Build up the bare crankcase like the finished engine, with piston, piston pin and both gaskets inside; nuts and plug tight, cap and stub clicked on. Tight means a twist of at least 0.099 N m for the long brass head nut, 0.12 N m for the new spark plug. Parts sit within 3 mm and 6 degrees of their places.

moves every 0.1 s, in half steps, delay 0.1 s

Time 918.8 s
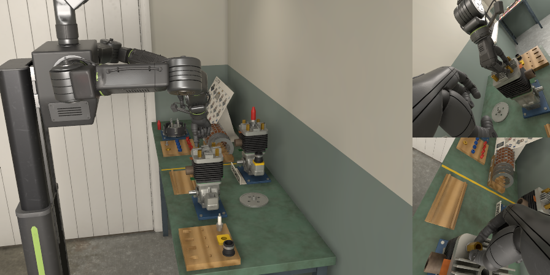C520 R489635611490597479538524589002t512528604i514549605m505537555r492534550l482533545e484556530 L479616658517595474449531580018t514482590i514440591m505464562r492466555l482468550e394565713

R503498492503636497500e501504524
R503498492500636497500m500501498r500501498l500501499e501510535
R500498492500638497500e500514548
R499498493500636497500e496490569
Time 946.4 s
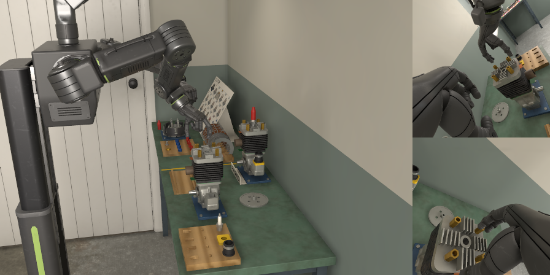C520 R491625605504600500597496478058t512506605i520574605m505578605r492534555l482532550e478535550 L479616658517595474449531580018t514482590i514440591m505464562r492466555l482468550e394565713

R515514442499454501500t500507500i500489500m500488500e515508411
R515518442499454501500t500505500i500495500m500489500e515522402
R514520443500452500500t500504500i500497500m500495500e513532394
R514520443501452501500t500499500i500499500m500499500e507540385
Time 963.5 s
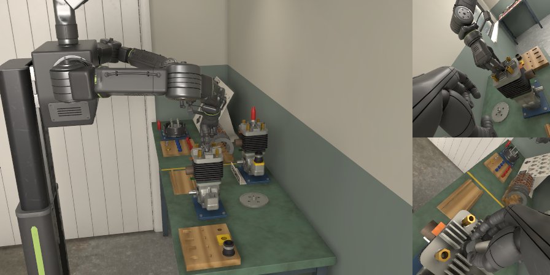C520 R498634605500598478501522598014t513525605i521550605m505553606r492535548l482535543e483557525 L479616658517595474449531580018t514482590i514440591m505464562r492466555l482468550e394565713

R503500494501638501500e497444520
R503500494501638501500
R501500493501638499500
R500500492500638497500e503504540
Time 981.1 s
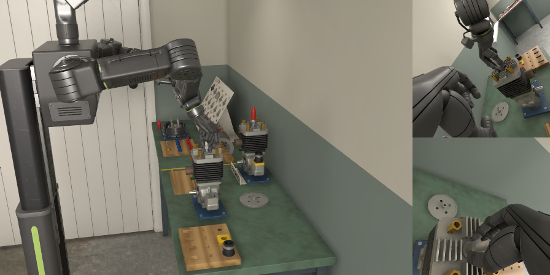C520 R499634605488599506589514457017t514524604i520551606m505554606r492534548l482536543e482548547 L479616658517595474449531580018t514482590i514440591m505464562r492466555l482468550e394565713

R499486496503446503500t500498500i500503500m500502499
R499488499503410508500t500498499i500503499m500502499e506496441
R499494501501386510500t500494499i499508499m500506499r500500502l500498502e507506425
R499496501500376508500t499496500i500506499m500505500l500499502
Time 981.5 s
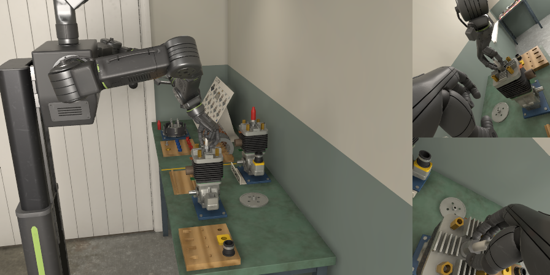C520 R498633604482598500598518499023t514521604i520556605m505557605r492534549l482535543e482547538 L479616658517595474449531580018t514482590i514440591m505464562r492466555l482468550e394565713

R499498501500372503500i500504500r500501504l500498504e501502439
R496498501501372501500r500500503
R494498500503370500500e497492466
R494498500503372500500r500500502l500500501
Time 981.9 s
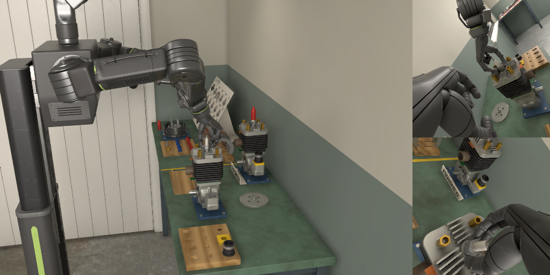C520 R498633605485598486571520567030t513518604i520560605m505560605r492534552l482533547e482546529 L479616658517595474449531580018t514482590i514440591m505464562r492466555l482468550e394565713

R496498499503372500500r500500502l500500501
R497498500503372500500
R496498499506372500500r500500502l501500502
R496498496511372500500
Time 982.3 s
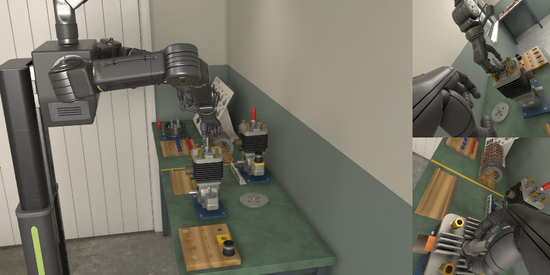C520 R498632605498598480505520598030t513518604i520560605m505560605r492534554l482533548e483552525 L479616658517595474449531580018t514482590i514440591m505464562r492466555l482468550e394565713

R496502493514370503500
R497506494510370504500e501572533
R494510497506380503500t500505500i500495500m500495500
R496510499503400500500
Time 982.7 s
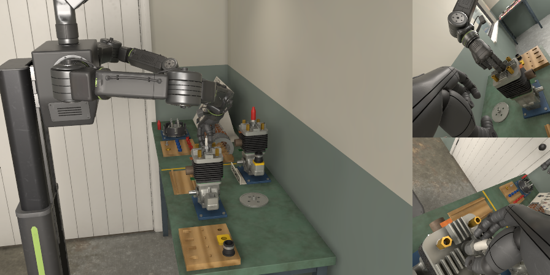C520 R498633604508599489436514575028t513519604i520559605m505560605r492534555l482533550e483566528 L479616658517595474449531580018t514482590i514440591m505464562r492466555l482468550e394564713

R496508499501430499500i500495500m500495500
R497504497500462500500t500504500i500495500m500495500
Rt500499500i500496500m500495500
Ri500496500m500495500
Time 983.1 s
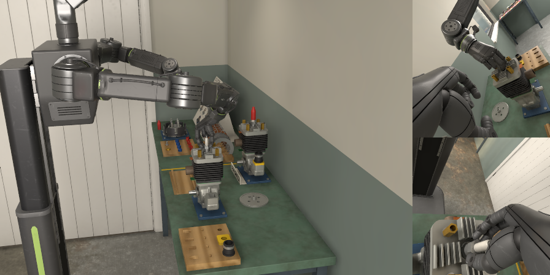C520 R498634604510599493415512552019t513522605i520553605m505553606r492534555l482533550e483569534 L479616658517595474449531580018t514482590i514440591m505464562r492466555l482468550e394564713

Rt500503499i500499500m500499499
Rt501511497i499497499m500497498r500500499l500500499
R501502496500526497500t501518495i499495498m500494497r500500497l500500498e503490489
R503502497500572497500t501519494i499493497m500492496
R501502499500616497500t501518495l500500498
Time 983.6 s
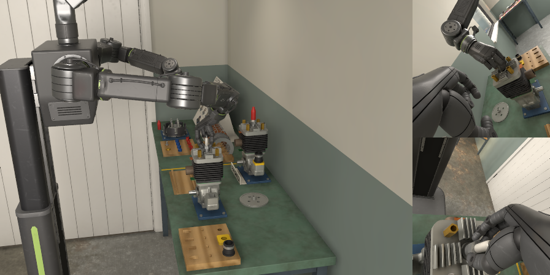C520 R498634604510599492419513557016t513524604i520552605m505552605r492534554l482533548e484567531 L479616658517595474449531580018t514482590i514440591m505464562r492466555l482468550e394565713

R503500500500640497500i499493498r500500498l500500498e497450435
R501500499501640499500t501516495m500491497r500500498
R501500499503628500500r500500498l501501498
R500500497504616501500
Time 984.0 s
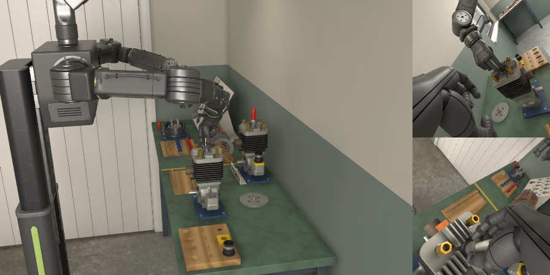C520 R498635604502599485483515597015t513525604i521551605m505553605r492534551l482533546e483557523 L479616658517595474449531580018t514482590i514440591m505464562r492466555l482468550e394565713

R500500497504612501500r500500498l500501498e497460500
R500500494503612500500e500502497
R500500494501618499500
R500500494503628497500m499490496r500501498l500501499
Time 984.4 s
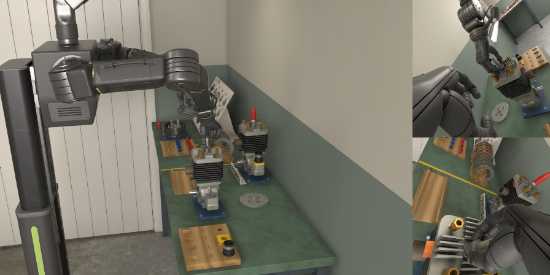C520 R498634605492599488548514587015t513525604i521551605m506553605r492534549l482534544e483554523 L479616658517595474449531580018t514482590i514440591m505464562r492466555l482468550e394565713

R500500494501638496500e507532541
R500500494501644496500e506516568 Le504502499
R499500493500646497500e503486596
R497500494500646497500r499501499e493452623
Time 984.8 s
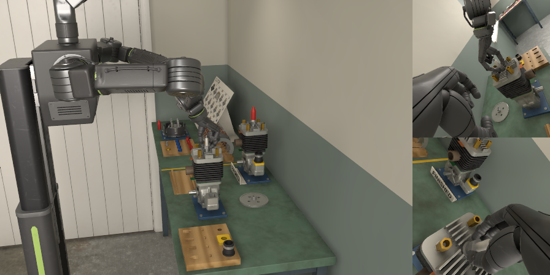C520 R498635605488599498596513524014t514525604i521551605m505553605r492535548l482535543e484557532 L479616658517595474449531580018t514482590i514440591m505464562r492466555l482468550e394565713

R497500494499628499500t500509498i499495499m500494498e485438623
R497500494499588499500t500502500i500499500m500499500r500499500e483448591
R497496494499538499500t500499500i500501500m500501500r501499500
R496490496499492499500t500499500i500502500m500501500e494476508
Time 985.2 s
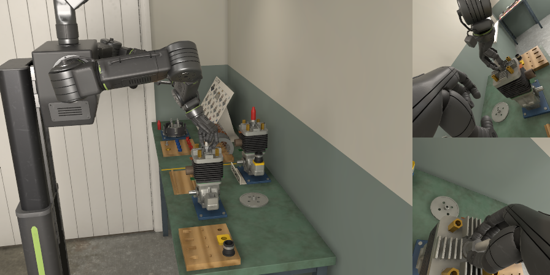C520 R499635604490599506590512458016t514524604i521551605m505554605r492535547l482535543e481548548 L479616658517595474449531580018t514482590i514440591m505464562r492466555l482468550e394565713

R497486497500452503500t500498500i500503500m500502500e499476482
R499486499501416507500t500498500i500503500m500502500e507496439
R500490500503390511500t500495500i499506500m500505500r500499502l500499502e511514415
R500496500500378508500t499497500r499499505
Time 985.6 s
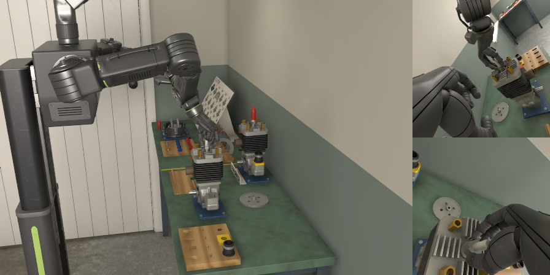C520 R498633604486599502598514486021t514522604i521555605m505556605r492535547l482535543e482546540 L479616658517595474449531580018t514482590i514440591m505464562r492466555l482468550e394565713

R500498500501372504500r499500504l500498504
R497500500501372501500t499499500r499500503l500499503e498496448
R496498501501370501500r500500502l500500503
R494498500503372500500l500500501e499508462
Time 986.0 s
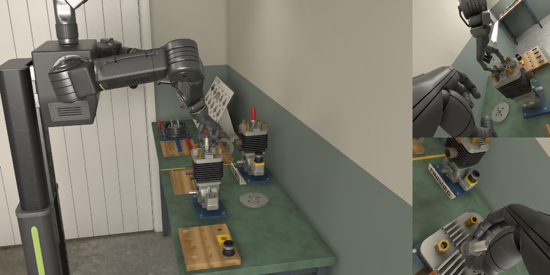C520 R498633604486598490580518557028t513519604i520560605m505560605r492534552l482533547e482546530 L479616658517595474449531580018t514482590i514440591m505464562r492466555l482468550e394565713

R496496499503372500500r500500502l500500501
R496498499503374500500l500500501
R497498500506376500500r500500502
R496500499510376501500
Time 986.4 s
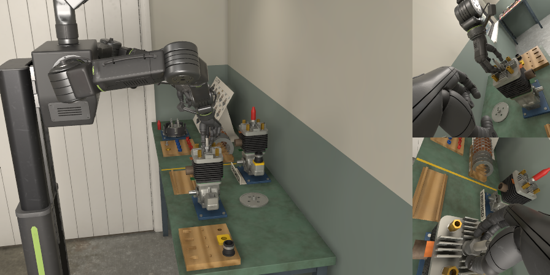C520 R498633604496598482519518597029t513519604i520560605m505560605r492534554l482534549e483552524 L479616658517595474449531580018t514482590i514440591m505464562r492466555l482468550e394565713

R496500496513372501500
R496504493511370503500l501499501e503580528
R496508496506376503500t500503500i500496500m500496500e503556557
R496510499504394501500t500505500i500495500m500495500e502536564
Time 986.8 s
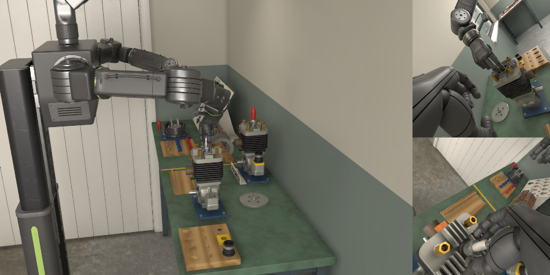C520 R498633604506599489447512584029t513519604i520560605m505560605r492534555l482533549e483566527 L479616658517595474449531580018t514482590i514440591m505464562r492466555l482468550e394565713

R496508499501420501500i500495500m500495500
R497504497500452500500t500504500i500495500m501495500
Rt500499500i500495500m501495500
Ri500495500m500494500
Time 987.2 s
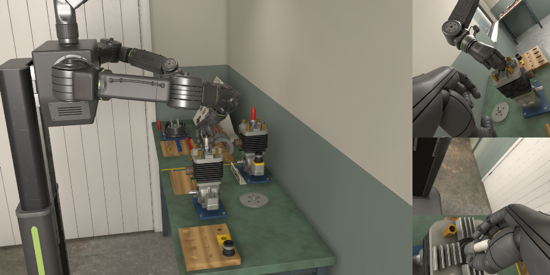C520 R498634605508599494416510553019t513522605i520553605m505554606r492534555l482533550e483569534 L479616658517595474449531580018t514482590i514440591m505464562r492466555l482468550e394565713

Rt500503499i500499499m500499499
Rt500511498i499497499m499497498r500500499l500500499
R501502496500516497500t501518495i499495498m500494496r500500497l500500498
R501502496500560497500t502519494i499492497m500492496
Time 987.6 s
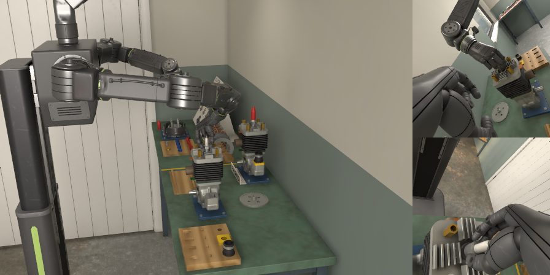C520 R498634604509599493415511552017t513523604i520552605m505553605r492534555l482533549e483569533 L479616658517595474449531580018t514482590i514440591m505464562r492466555l482468550e394565713

R501502499500604497500m500491496l501500498e498478436
R501502499501634499500r500500498l501500498
R501500499503640500500i498493498m499490496r500500498e498436445
R501500499504630501500t501516495r500500498l500500498
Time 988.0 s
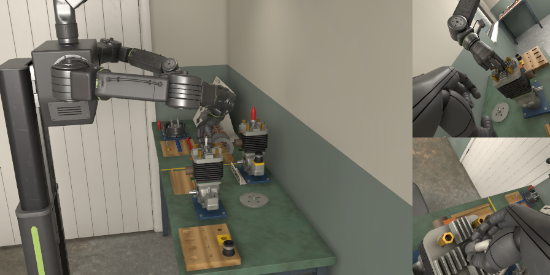C520 R498635604505599488458513590015t514525604i521551605m506553605r492534552l483533547e483563523 L479616658517595474449531580018t514482590i514440591m505464562r492466555l482468550e394564713

R500500497504616501500
R499500496503608500500t500516495r500500498l500500498e497444503
R499500496503608500500e499492496
R499500496501610499500
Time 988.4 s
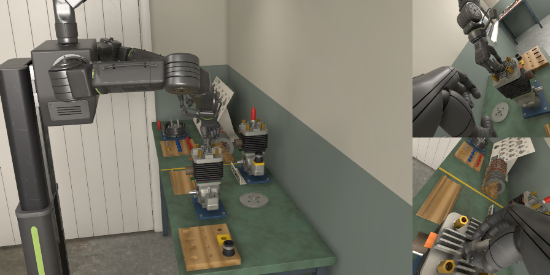C520 R498635605496599489526512596015t514525604i520552605m505553605r492533550l482533545e483553522 L479616658517595474449531580018t514482590i514440591m505464562r492466555l482468550e394565713

R500500494503622497500i498492497r500501498l500501499
R500500494503634497500
R500500494503642497500e506530559
R499500496501644499500e506490596
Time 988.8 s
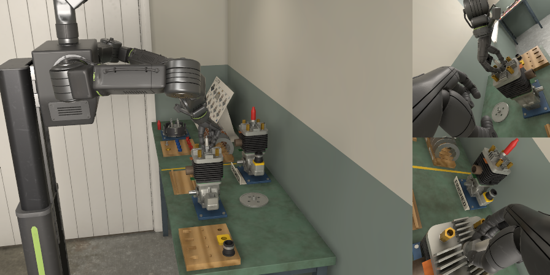C520 R498635605490599495584511554015t514525604i520552605m505553605r492534548l482534544e483560525 L479616658517595474449531580018t514482590i514440591m505464562r492466555l482468550e394565713

R497500494500644497500e499446626
R497500494497642497500t499513496i499493498m500492497r500501500e486422644
R497498494497610497500t500505499i500497499m500496499e480432619
R497498494497566497500t500499500i500501500m500501500r500499500e482454578
